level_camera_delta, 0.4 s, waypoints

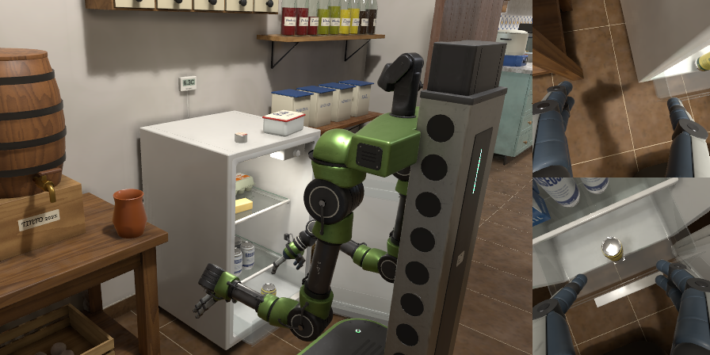R 118 999 1723, -22 90 38, 86 0 51, 96, tips 0 -57 145, 12 56 147, -12 56 147. L -139 998 1441, -27 87 42, 84 0 54, 126, tips 0 75 145, 12 -74 147, -12 -74 147. Camera 1325, 1 33 94, 100 -4 0

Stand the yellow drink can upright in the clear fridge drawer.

done
